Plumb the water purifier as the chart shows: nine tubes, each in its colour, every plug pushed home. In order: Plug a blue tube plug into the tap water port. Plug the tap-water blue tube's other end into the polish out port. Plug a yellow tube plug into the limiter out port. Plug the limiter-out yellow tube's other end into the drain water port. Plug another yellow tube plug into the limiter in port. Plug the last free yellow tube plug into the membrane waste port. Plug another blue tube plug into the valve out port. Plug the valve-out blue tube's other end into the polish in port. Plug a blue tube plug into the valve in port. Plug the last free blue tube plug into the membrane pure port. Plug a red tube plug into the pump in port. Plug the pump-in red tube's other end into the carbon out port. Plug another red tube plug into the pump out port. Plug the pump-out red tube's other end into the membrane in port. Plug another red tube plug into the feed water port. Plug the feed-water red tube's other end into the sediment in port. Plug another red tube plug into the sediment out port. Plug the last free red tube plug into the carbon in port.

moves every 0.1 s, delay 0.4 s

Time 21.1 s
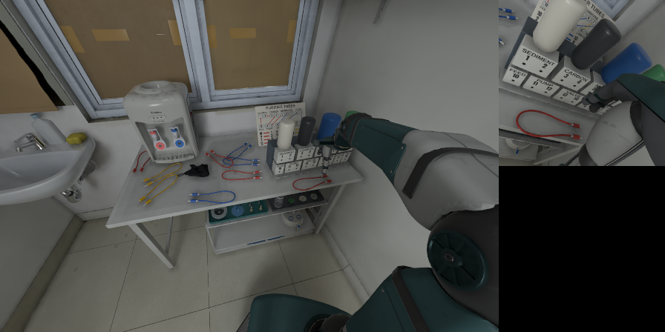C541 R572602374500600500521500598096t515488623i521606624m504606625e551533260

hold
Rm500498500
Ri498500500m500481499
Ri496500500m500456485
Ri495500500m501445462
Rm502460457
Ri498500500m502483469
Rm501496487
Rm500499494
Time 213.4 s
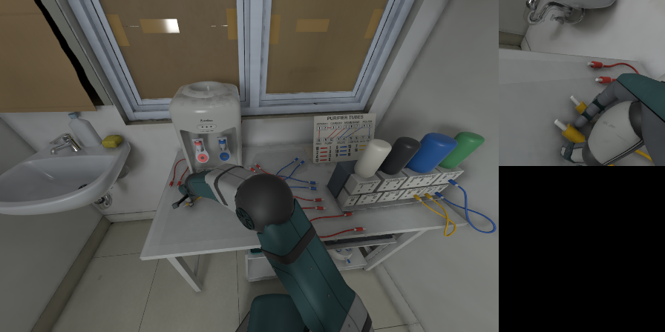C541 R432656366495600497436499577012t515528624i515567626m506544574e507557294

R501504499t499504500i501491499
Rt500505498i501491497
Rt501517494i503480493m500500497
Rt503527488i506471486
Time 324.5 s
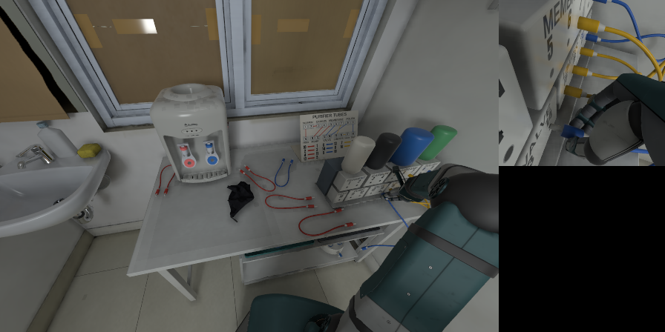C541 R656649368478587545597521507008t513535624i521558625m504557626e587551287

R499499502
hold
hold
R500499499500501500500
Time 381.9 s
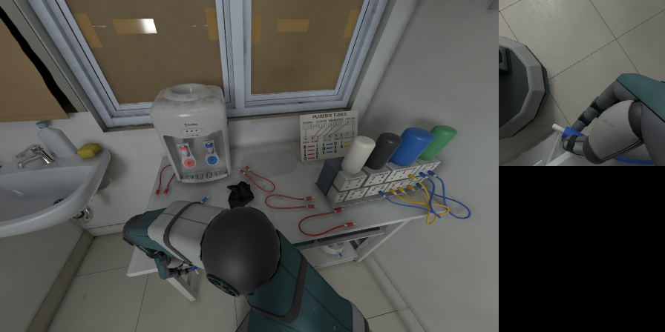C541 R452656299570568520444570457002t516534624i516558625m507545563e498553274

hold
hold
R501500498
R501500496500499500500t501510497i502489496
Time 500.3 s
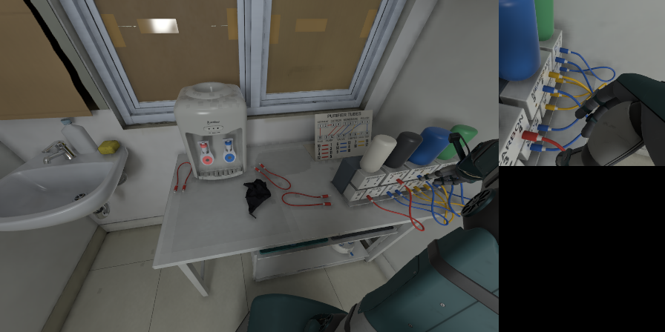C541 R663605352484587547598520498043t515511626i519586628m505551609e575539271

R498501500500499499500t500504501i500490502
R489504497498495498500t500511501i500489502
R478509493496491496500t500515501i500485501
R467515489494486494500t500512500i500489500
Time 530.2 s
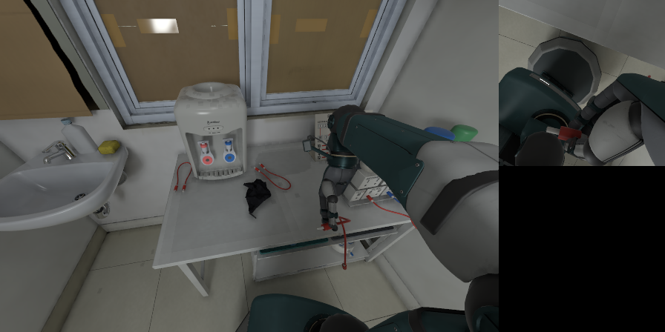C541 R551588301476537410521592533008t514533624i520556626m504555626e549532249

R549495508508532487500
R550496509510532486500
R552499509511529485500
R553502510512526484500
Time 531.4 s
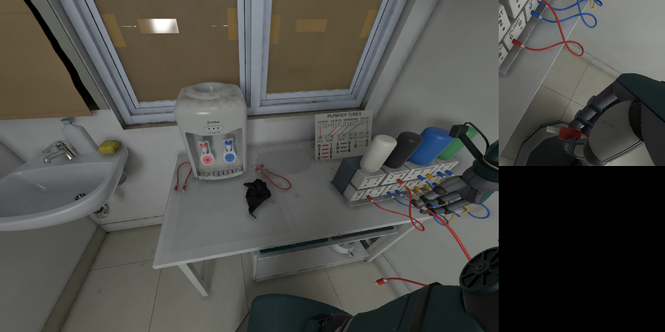C541 R616590315445583510583556495008t514533624i520556626m504555626e551532252

R538539522508506492500
R531544523506504494500
R520548523504501496500
R512550523503499497500
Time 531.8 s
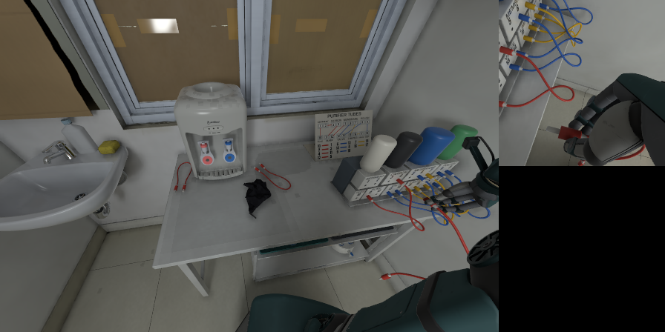C541 R638600324464588531591541489008t514533624i520556626m504555626e558533256

R506550522502498498500
R502550523501496499500
R500546527500495500500
R500539530500495500500
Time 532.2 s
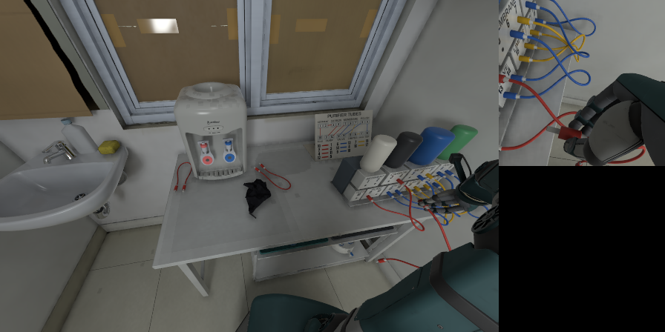C541 R651618334472588540593535488008t514533624i520556626m504555626e569536264

R500529529501496499500
R500521525501497499500
R500514520500497500500
R501510515500498500500
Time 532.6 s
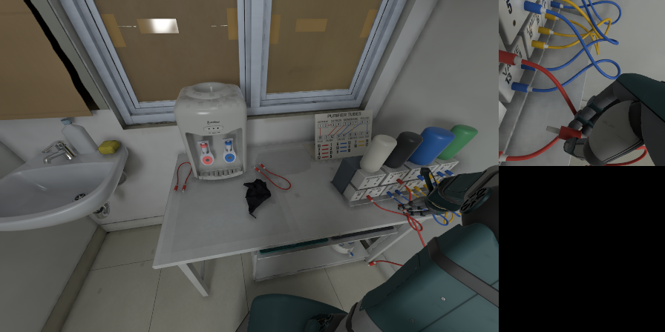C541 R652638344471587539594534493008t514533624i520556626m504555626e579541274

R500506508
hold
hold
hold
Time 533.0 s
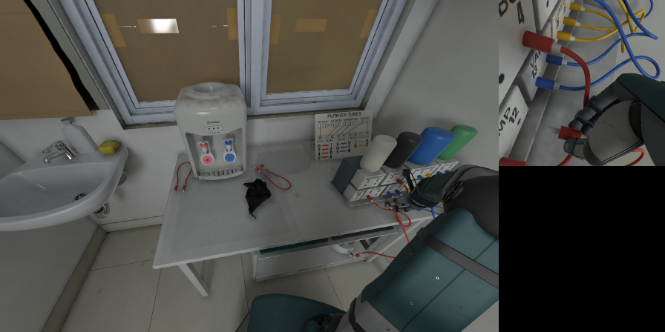C541 R652648355469587538594534498008t514533624i520556626m504555626e585547282

hold
hold
hold
hold
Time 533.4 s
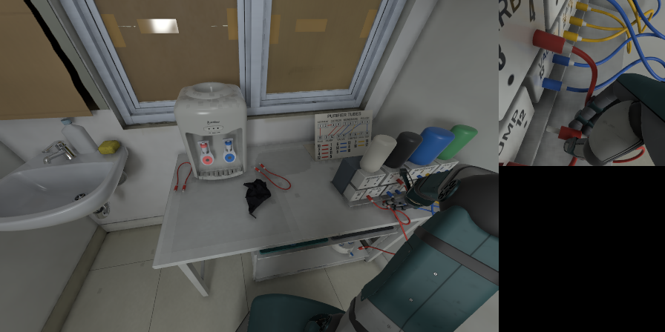C541 R652649357469587538594534499008t514533624i520556626m504555626e586548284

hold
hold
hold
hold
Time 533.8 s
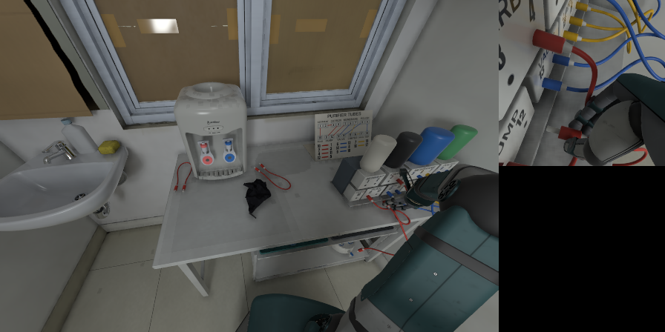C541 R652649357469587538594534499008t514533624i520556626m504555626e586548284

hold
hold
hold
hold
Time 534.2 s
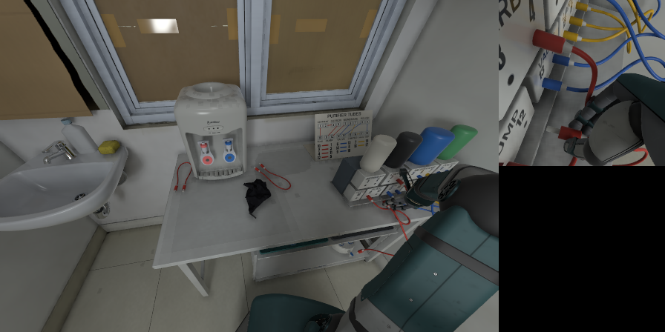C541 R652649357469587538594534499008t514533624i520556626m504555626e586548284

hold
hold
hold
hold
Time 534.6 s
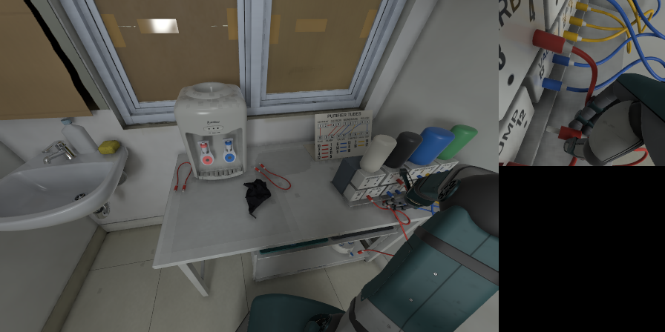C541 R652649357469587538594534499008t514533624i520556626m504555626e586548284

hold
hold
hold
hold
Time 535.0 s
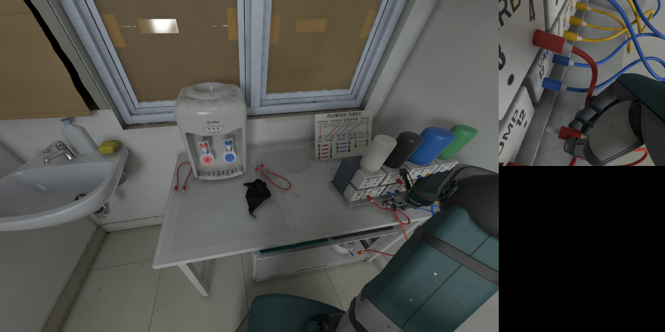C541 R652649357469587538594534499008t514533624i520556626m504555626e586548284

hold
R499500504499499501500
R498500508
R498501510499499502500
R498501509498499502500
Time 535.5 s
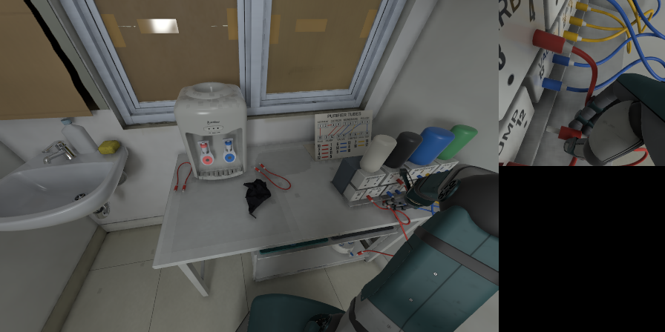C541 R652649357469587538594534499008t514533624i520556626m504555626e586548284

R498501509498499502500
R498500509499499502500
R498500508
R499500506
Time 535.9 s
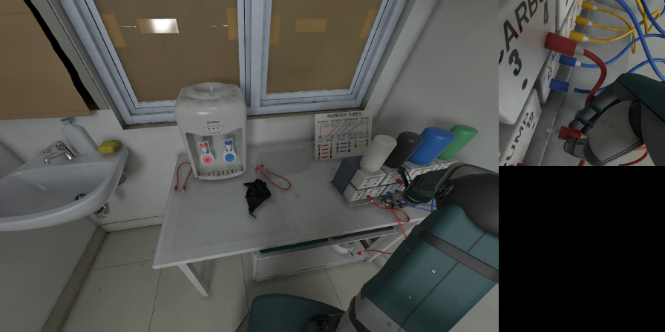C541 R652649360467587536593536499008t514533624i520556626m504555626e586549285

R499500505
R499500505500499500500
hold
hold
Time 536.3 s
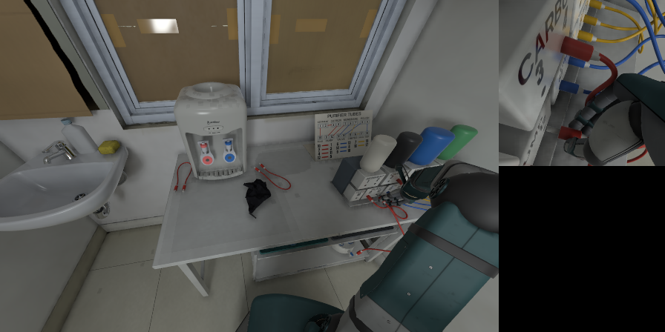C541 R651649363465587535593538499008t514533624i520556626m504555626e587551287

R501499501
hold
hold
hold
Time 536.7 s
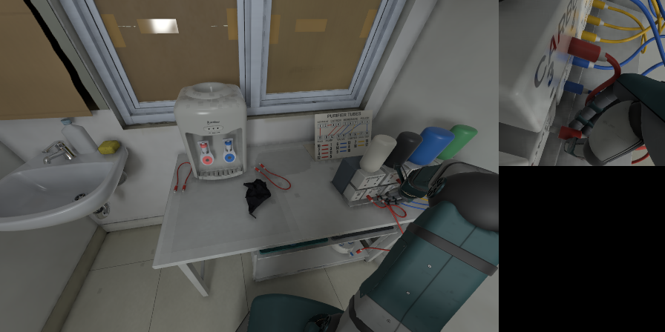C541 R650650364465587535593538500008t514533624i520556626m504555626e587551288

hold
hold
hold
hold
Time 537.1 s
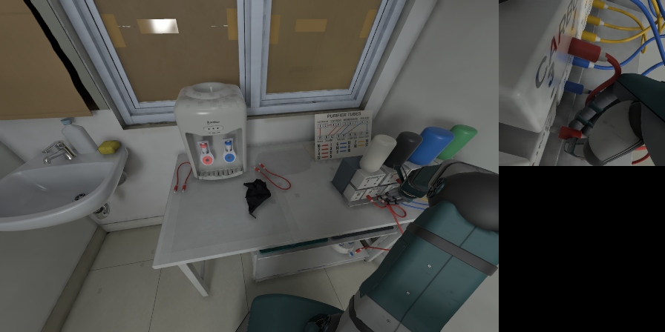C541 R650650364465587535593538499008t514533624i520556626m504555626e587551288

hold
hold
hold
hold
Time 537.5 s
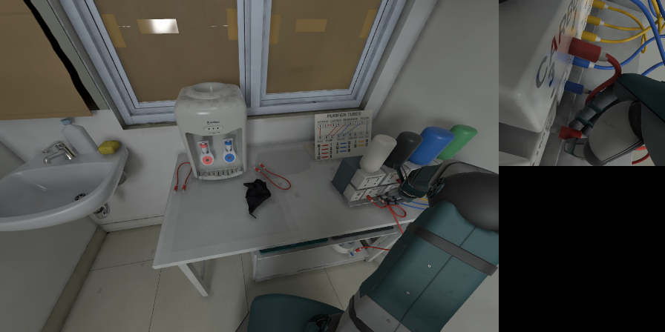C541 R650650364465587535593538499008t514533624i520556626m504555626e587551288

hold
R500499502t503524492i499483493m501492496
R499499503499498500500t504526490i499481492m501491495
R498499505t504526490
R497499508499497500500i501480491
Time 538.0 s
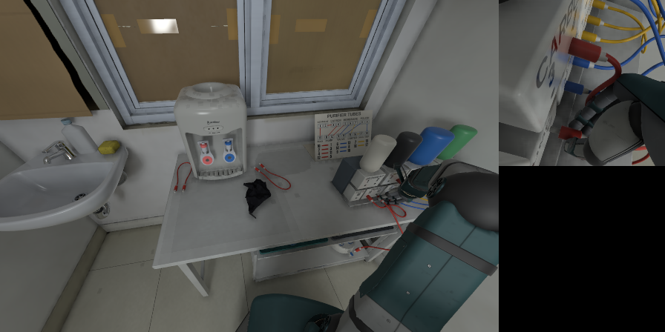C541 R650650364465587535593538499008t514533624i520556626m504555626e587551288

R498499510
R499499510t504526490m501491496
R499499510500497499500
R498499511
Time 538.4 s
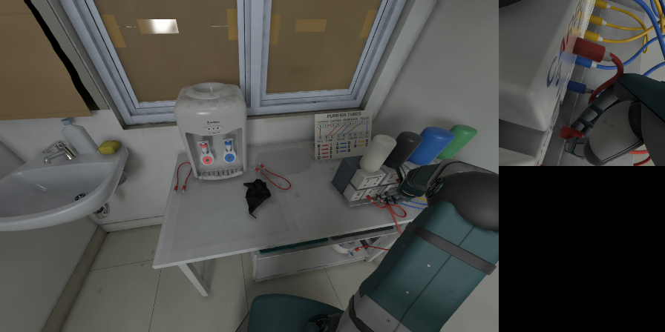C541 R650649366464587534592538500008t514534624i517557626m503555625e587551289

R498499510
hold
hold
hold
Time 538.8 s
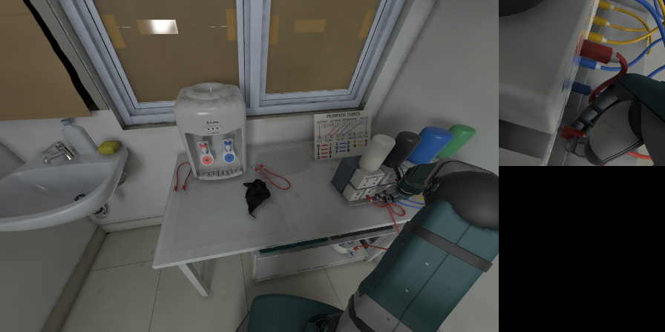C541 R649650368464587534592538501007t513535624i518558626m503556626e587552290

hold
hold
hold
R500499506
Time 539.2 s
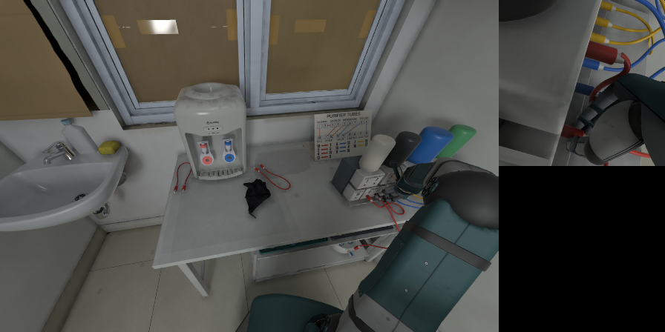C541 R649649369464586535592538501007t513536624i518558626m503557626e586552291

hold
hold
hold
hold
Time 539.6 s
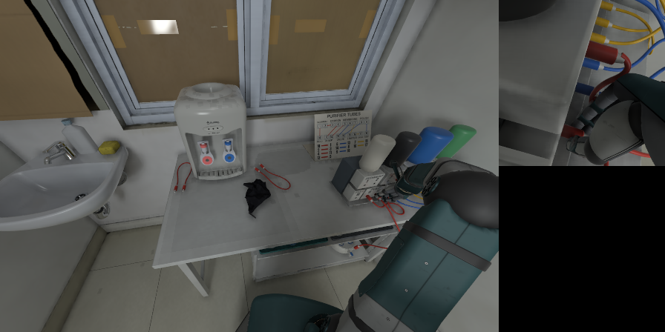C541 R649649368464586535592538501007t513536624i518559626m503557626e586552291

R501500502
R502500499499498499500
R502500499
hold
R502500499
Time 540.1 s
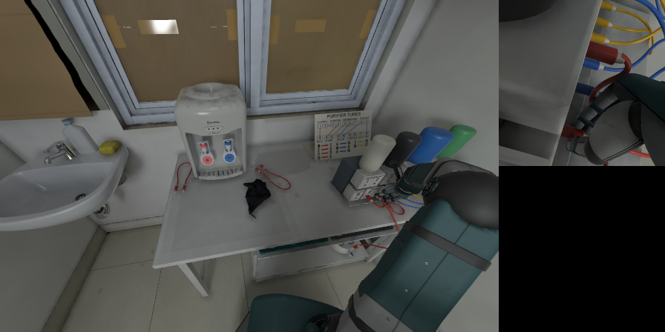C541 R649649368464586535592538501007t513536624i518558626m503557626e587552291

hold
R499500501500500500500 B500500500
hold
hold
hold
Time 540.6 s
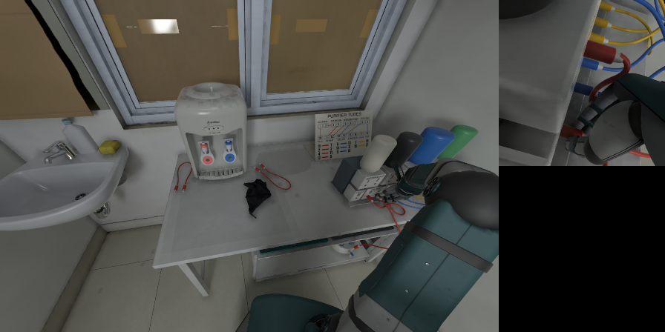C541 R649649367464587535593538501007t514535624i518558626m503556626e587552290

Rt504525490m501489495
R501500500498497500500t504519492i502482493m501493496
R502500499t502505498i502495497m501502498
R502500499498497499500t501493500i501507499m501510500
R502500500t501491501i501510499m500511500
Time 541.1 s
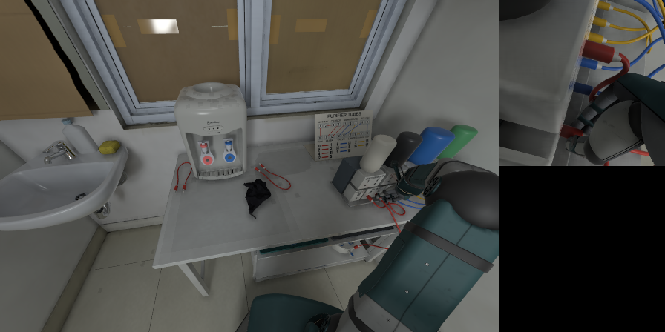C541 R649649367465586536592538499007t514535624i518558626m503556626e586552290

Rt501490501i501509500m500510500
Rt500494501i501507500m501507500
Rt500498500i501504500
R503499499i500504500m500503500
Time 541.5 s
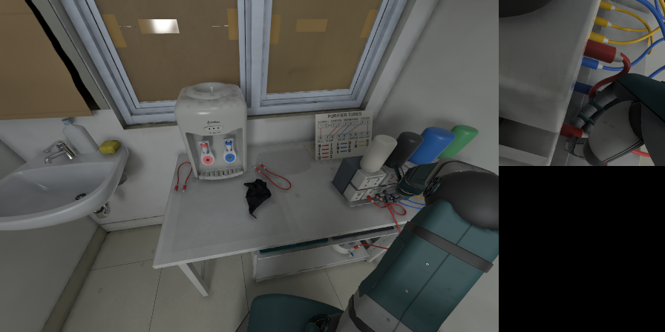C541 R649649367464587535592538500015t515532624i520562625m504562625e587552290

R504496493499499500500i500502500
R505491486499500500500t500499500i500502500
R505485478499501499500i500501500m500499500
R505480471499502499500i499500500m500498500
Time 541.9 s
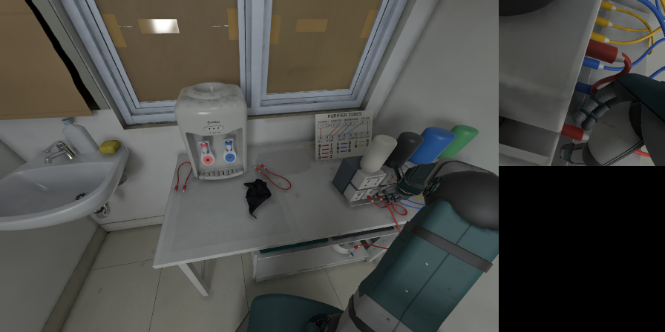C541 R649650367464587535592538500031t515525625i522570625m505571625e587552290

R502479465499502499500i500499500m500498500
R498480464499501499500
R495485458497495496500i500498500m500499500
R492493450495488493500
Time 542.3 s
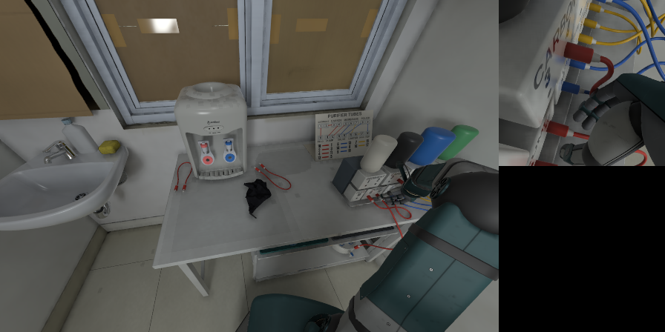C542 R650645361465587535593538498032t515525624i521572625m504571625e586549286

R491499445494483490500
R490503443492480488500
R489514446490477488500
R489526452488475487500
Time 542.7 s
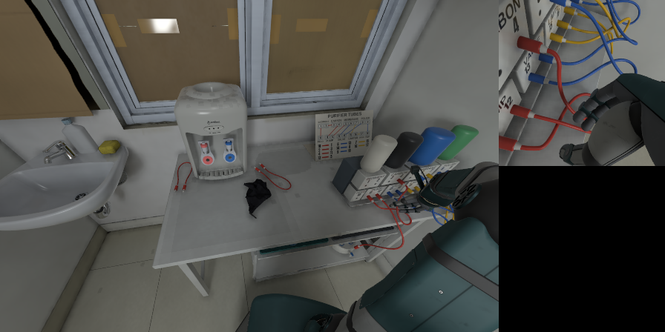C541 R649638344468589532594533501031t515525624i521570625m504570625e579542276

R490540464487473488500
R491551475487472488500
R492557481487472489500
R491558484487472488500
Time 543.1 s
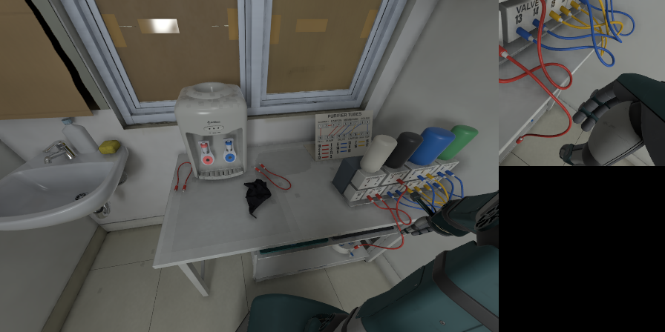C541 R644642321478597512594518527030t515524624i521570625m504569625e570536264

R490557491489471486500
R490557501491471483500
R492553515496473478500
R493548529500474475500
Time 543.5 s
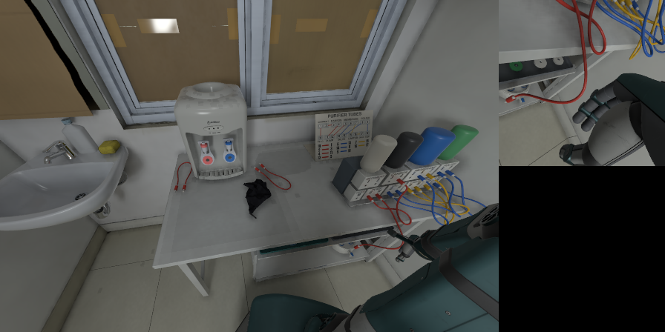C541 R641664309496599487578511561030t515524624i521570625m504569625e575538266

R493546537503476473500
R493547539504477472500
R493541534504481475500
R494532527503486480500
